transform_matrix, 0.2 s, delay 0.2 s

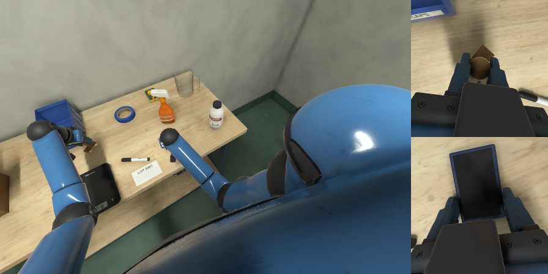R 582 -139 20, 49 -9 -87, -18 -98 0, 69. L 735 203 108, 38 -14 -91, -34 -94 0, 29. Camera 90 -38 755, 47 -31 -83, -54 -84 0
right matrix: 0.854 -0.175 0.490 0.582 -0.151 -0.985 -0.089 -0.139 0.498 0.002 -0.867 0.020; gripper: 0.069
left matrix: 0.857 -0.344 0.383 0.735 -0.314 -0.939 -0.140 0.203 0.408 0.000 -0.913 0.108; gripper: 0.029

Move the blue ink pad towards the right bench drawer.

right matrix: 0.853 -0.176 0.491 0.575 -0.152 -0.984 -0.088 -0.154 0.499 0.001 -0.867 0.041; gripper: 0.059
left matrix: 0.857 -0.343 0.384 0.735 -0.314 -0.939 -0.139 0.203 0.408 -0.001 -0.913 0.108; gripper: 0.000
